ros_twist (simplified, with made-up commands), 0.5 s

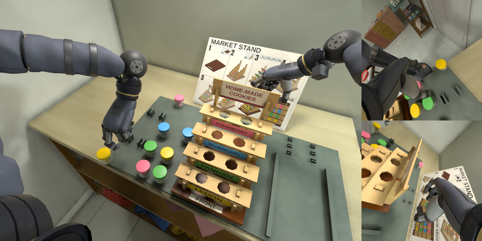R 661 -60 999, 0 0 -100, 26 97 0, 26, tips 16 19 107, 16 75 108, 6 43 74, -10 40 66, -21 39 60. L 383 330 942, 9 1 -100, 99 -14 9, 58, tips 15 -10 125, 24 -83 126, 6 -83 126, -10 -40 66, -21 -39 59. Base. Head 22 46. Camera 125 31 1373, 64 26 -72, 38 -93 0

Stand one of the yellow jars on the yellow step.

right_twist: {linear: {x: 0.000, y: 0.000, z: 0.000}, angular: {x: 0.00, y: 0.00, z: 0.00}}
right_gripper: {position: 0.026}
right_thumb: {thumb_x: 0.000, thumb_y: 0.000, thumb_z: 0.000}
right_index: {index_x: 0.000, index_y: 0.000, index_z: 0.000}
right_middle: {middle_x: 0.000, middle_y: 0.000, middle_z: 0.000}
right_ring: {ring_x: 0.000, ring_y: 0.000, ring_z: 0.000}
right_little: {little_x: 0.000, little_y: 0.000, little_z: 0.000}
left_twist: {linear: {x: -0.054, y: 0.097, z: -0.052}, angular: {x: -0.05, y: 0.12, z: 1.20}}
left_gripper: {position: 0.058}
left_thumb: {thumb_x: 0.000, thumb_y: 0.000, thumb_z: 0.000}
left_index: {index_x: 0.000, index_y: 0.000, index_z: 0.000}
left_middle: {middle_x: 0.000, middle_y: 0.000, middle_z: 0.000}
left_ring: {ring_x: 0.000, ring_y: 0.000, ring_z: 0.000}
left_little: {little_x: 0.000, little_y: 0.000, little_z: 0.000}
cmd_vel: {linear: {x: 0.000, y: 0.000}, angular: {z: 0.000}}
head: {pan: 0.00, tilt: 0.00}
